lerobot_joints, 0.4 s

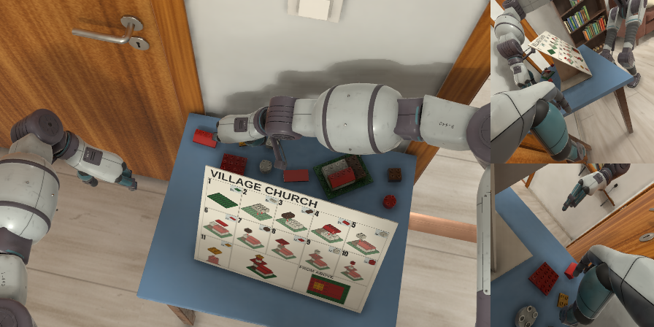R joints 135 27 -122 90 85 -26 -2, 847 7 71, 23 -12 -96, 40 92 -1, 49, tips 22 10 153, 22 105 154, 9 55 93. L joints 124 45 -104 63 133 -84 -103, 810 340 96, 0 0 -100, 40 92 0, 50, tips 21 -10 153, 21 -106 155, 8 -54 93. Torso joints 333. Base. Camera 227 138 1449, 37 -8 -93, -28 -96 -2
{"right_j1.pos": 134.6, "right_j2.pos": 26.8, "right_j3.pos": -121.8, "right_j4.pos": 90.2, "right_j5.pos": 84.9, "right_j6.pos": -26.2, "right_j7.pos": -1.7, "right_grip.pos": 41, "right_thumb_x.pos": 21.7, "right_thumb_y.pos": 10.1, "right_thumb_z.pos": 152.8, "right_index_x.pos": 21.5, "right_index_y.pos": 105.0, "right_index_z.pos": 154.4, "right_middle_x.pos": 8.7, "right_middle_y.pos": 54.6, "right_middle_z.pos": 93.0, "left_j1.pos": 123.7, "left_j2.pos": 45.4, "left_j3.pos": -103.9, "left_j4.pos": 62.8, "left_j5.pos": 133.3, "left_j6.pos": -84.0, "left_j7.pos": -103.1, "left_grip.pos": 42, "left_thumb_x.pos": 21.2, "left_thumb_y.pos": -9.6, "left_thumb_z.pos": 153.0, "left_index_x.pos": 21.3, "left_index_y.pos": -106.0, "left_index_z.pos": 154.5, "left_middle_x.pos": 8.5, "left_middle_y.pos": -54.3, "left_middle_z.pos": 92.9, "t1.pos": 333.1, "forward.pos": 0.0, "left.pos": 0.0, "turn_left.pos": 0.0}

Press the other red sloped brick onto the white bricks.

{"right_j1.pos": 132.1, "right_j2.pos": 15.9, "right_j3.pos": -121.2, "right_j4.pos": 78.8, "right_j5.pos": 77.5, "right_j6.pos": -28.7, "right_j7.pos": 15.0, "right_grip.pos": 41, "right_thumb_x.pos": 21.7, "right_thumb_y.pos": 10.2, "right_thumb_z.pos": 152.8, "right_index_x.pos": 21.7, "right_index_y.pos": 105.4, "right_index_z.pos": 154.4, "right_middle_x.pos": 8.7, "right_middle_y.pos": 54.7, "right_middle_z.pos": 92.8, "left_j1.pos": 123.7, "left_j2.pos": 45.4, "left_j3.pos": -103.9, "left_j4.pos": 63.0, "left_j5.pos": 133.3, "left_j6.pos": -83.9, "left_j7.pos": -103.0, "left_grip.pos": 42, "left_thumb_x.pos": 21.0, "left_thumb_y.pos": -9.3, "left_thumb_z.pos": 153.1, "left_index_x.pos": 21.8, "left_index_y.pos": -106.3, "left_index_z.pos": 154.5, "left_middle_x.pos": 8.5, "left_middle_y.pos": -54.2, "left_middle_z.pos": 92.1, "t1.pos": 332.7, "forward.pos": -0.1, "left.pos": 0.1, "turn_left.pos": 0.0}
